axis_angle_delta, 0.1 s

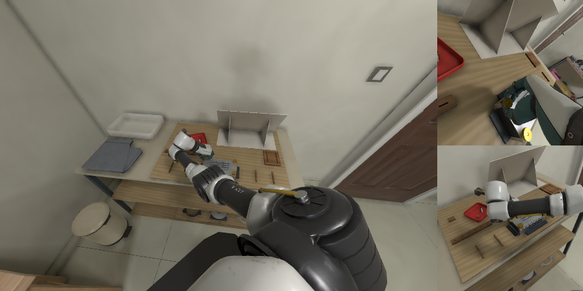R 544 -348 79, 0 0 -100, -31 -95 0, 14, tips 13 33 123, 25 62 125, 6 62 124, -10 43 56, -22 42 51. Base. Head -39 45. Camera 56 -54 760, 54 -44 -71, -63 -78 0

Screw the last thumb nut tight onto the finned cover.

position: 0.0 0.0 0.1; rotation: 0.66 0.74 -0.13 0.5; gripper: 0.0; thumb: 0.7 2.4 -0.9; index: -0.3 -1.4 -0.6; middle: 0.0 -1.1 -0.5; ring: 0.0 0.0 0.0; little: 0.0 0.0 0.0
base: 0.0 0.0 0.0
